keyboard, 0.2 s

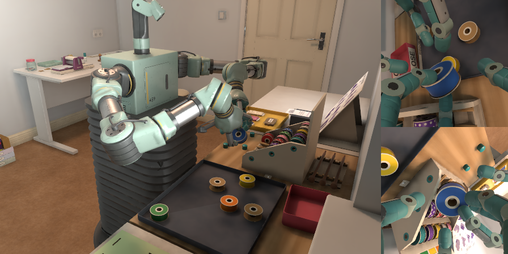R 156 412 929, 36 73 58, 15 -66 74, 56, tips 0 -35 146, 32 18 147, -30 18 146. L 169 423 991, -2 68 -73, -92 27 27, 46, tips 0 53 147, 18 -9 148, -19 -9 149. Base. Camera 594, 0 39 92, 100 -1 0

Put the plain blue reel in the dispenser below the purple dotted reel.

R> a7 f18 s31 k7 j4 thumb 0 -1 0 middle -1 0 0 L> d16 f10 w15 i8 l6 x15
